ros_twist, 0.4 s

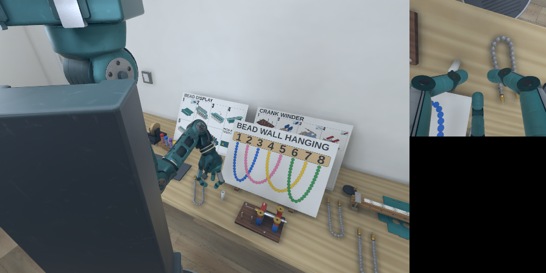R 267 -227 97, -1 -1 -100, 76 65 -1, 33, tips 0 -25 152, 21 12 153, -22 13 152. Base. Camera -343 -175 738, 83 -4 -56, -7 -100 -3

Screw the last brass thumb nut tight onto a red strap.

twist: {linear: {x: 0.150, y: 0.167, z: -0.007}, angular: {x: -0.01, y: 0.01, z: 1.12}}
gripper: {position: 0.033}
thumb: {thumb_x: 0.000, thumb_y: 0.000, thumb_z: 0.000}
index: {index_x: 0.000, index_y: 0.000, index_z: 0.000}
middle: {middle_x: 0.000, middle_y: 0.000, middle_z: 0.000}
cmd_vel: {linear: {x: 0.000, y: 0.000}, angular: {z: 0.000}}
